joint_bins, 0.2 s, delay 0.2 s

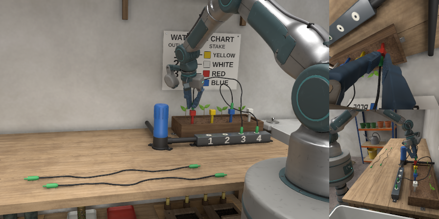R joints -6 50 72 -21 43 64, 777 22 149, 30 -21 -93, 68 73 5, 10. Torso joints 233. Base. Camera -401 451 405, 94 -25 -22, -25 -97 3

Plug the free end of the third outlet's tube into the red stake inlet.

128 128 129 128 127 128 0 128 128 128 128
